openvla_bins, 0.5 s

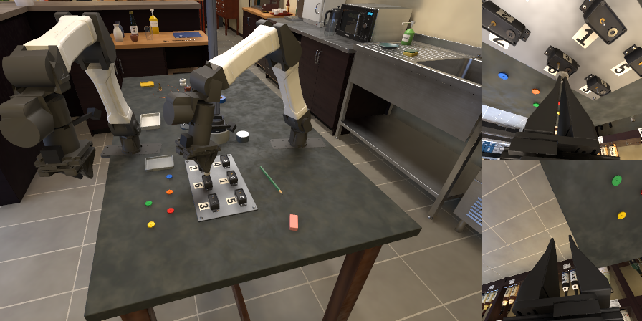R -360 31 637, -1 86 51, 100 -4 8, 20. L -96 24 787, -19 90 40, 69 41 -60, 4. Camera 1375, 2 -83 -56

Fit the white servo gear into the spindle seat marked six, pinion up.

128 128 128 128 128 128 70 126 129 132 129 127 126 0
